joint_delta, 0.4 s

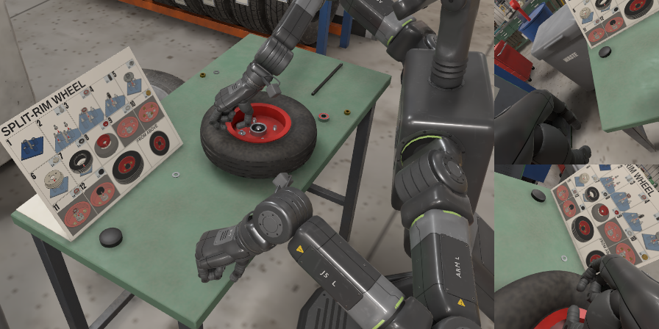R joints 121 30 -116 114 -110 53 -110, 482 -48 121, 1 -2 -100, 92 39 0, 11, tips 18 28 107, 18 66 108, 6 44 74, -9 40 66, -21 39 60. L joints 130 100 -105 126 80 -76 27, 369 421 168, 0 0 -100, -100 1 0, 14, tips 15 -26 124, 15 -68 126, 6 -43 74, -10 -40 66, -21 -39 59. Torso joints 249. Base. Camera 184 972 940, 18 -73 -66, -97 -24 0

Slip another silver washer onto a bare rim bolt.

R438370514258568469359503t499498500i499502500m500500500r500500500l500500499 L499500499500499501501499t500500500i500500500m500500500r500500500l500500500 B500500500
